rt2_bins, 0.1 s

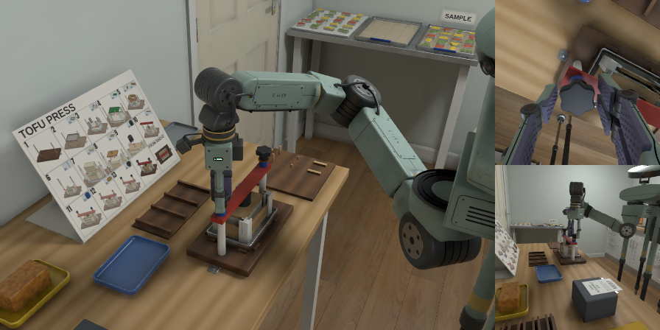R 657 56 178, 0 0 -100, 44 -90 0, 47. Base. Camera 235 795 802, 37 -76 -54, -89 -45 1

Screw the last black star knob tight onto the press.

0 128 128 128 128 128 169 155 128 128 128
